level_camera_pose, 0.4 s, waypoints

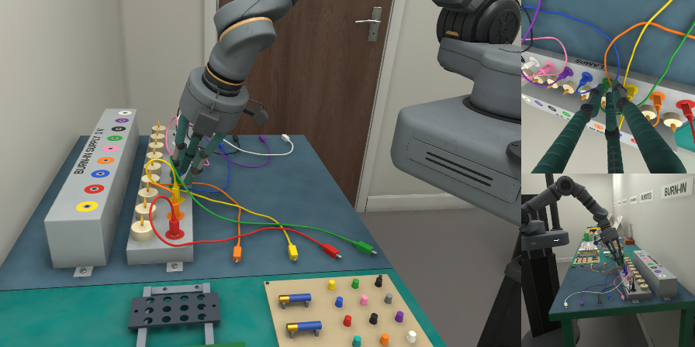R -124 349 702, -36 90 23, 78 43 -46, 21. Base. Camera 415, 3 44 90, 100 -6 0
R469587426464590523578543454021 B500500500

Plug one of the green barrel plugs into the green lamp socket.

R476573422468593519579537451021
